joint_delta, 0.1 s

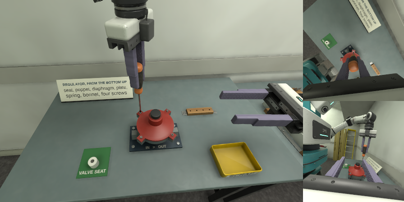R joints 5 66 -5 105 155 -74 96, 374 -201 240, 0 100 0, 100 0 0, 70. L joints 131 11 -118 81 -47 82 124, 467 40 250, 0 0 -100, 93 -37 0, 29. Torso joints 368. Base. Head 0 46. Camera 151 0 488, 70 0 -72, 0 -100 0

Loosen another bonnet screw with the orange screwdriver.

L480510536494472526338471 B500500500 E499500
